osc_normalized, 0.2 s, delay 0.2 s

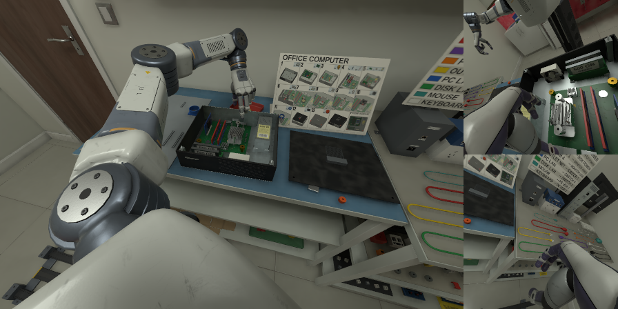R 423 -268 186, 0 0 -100, 100 0 0, 37, tips 15 20 124, 24 73 125, 6 73 125, -10 40 66, -22 39 60. L 536 451 130, 0 0 -100, 45 89 0, 68, tips 15 1 125, 18 -97 127, 4 -68 119, -10 -40 66, -22 -39 59. Base. Head 45 48. Camera 106 56 507, 47 48 -74, 71 -70 0

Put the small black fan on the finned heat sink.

[0.000, 0.000, 0.000, 0.000, 0.000, 0.000, 0.22, 0.000, 0.000, 0.000, 0.000, 0.000, 0.000, 0.000, 0.000, 0.000, 0.000, 0.000, 0.000, 0.000, 0.000, 0.000, 0.000, 0.000, 0.000, 0.000, 0.000, 0.000, -1.00, 0.000, 0.000, 0.000, 0.000, 0.000, 0.000, 0.004, -0.026, 0.004, 0.000, 0.000, 0.000, 0.000, 0.000, 0.000, 0.000, 0.000, 0.000, 0.000, 0.000]
